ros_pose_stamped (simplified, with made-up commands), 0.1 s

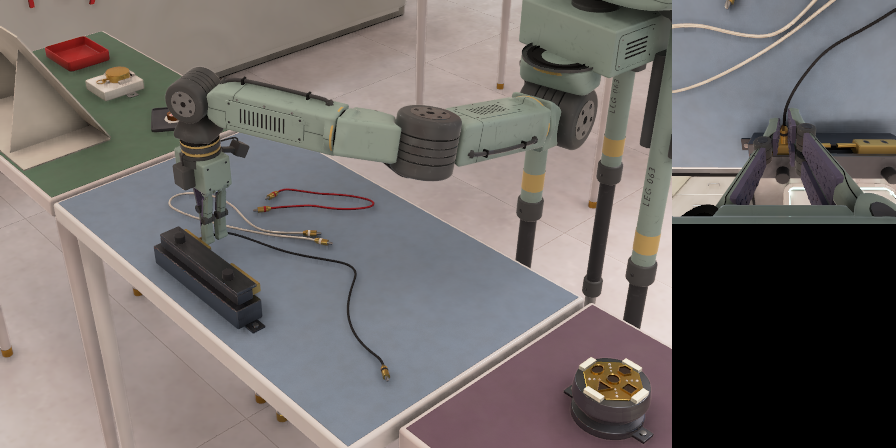R 785 -234 58, -1 0 -100, -6 100 0, 9. Base. Camera 1411 983 938, -49 -68 -54, -80 60 -2
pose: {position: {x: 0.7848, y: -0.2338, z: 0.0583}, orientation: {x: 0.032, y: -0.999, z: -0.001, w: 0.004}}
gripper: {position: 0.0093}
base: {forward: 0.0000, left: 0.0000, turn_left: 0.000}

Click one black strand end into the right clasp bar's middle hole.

pose: {position: {x: 0.7851, y: -0.2338, z: 0.0585}, orientation: {x: 0.032, y: -0.999, z: 0.000, w: -0.001}}
gripper: {position: 0.0003}
base: {forward: 0.0001, left: 0.0000, turn_left: 0.000}
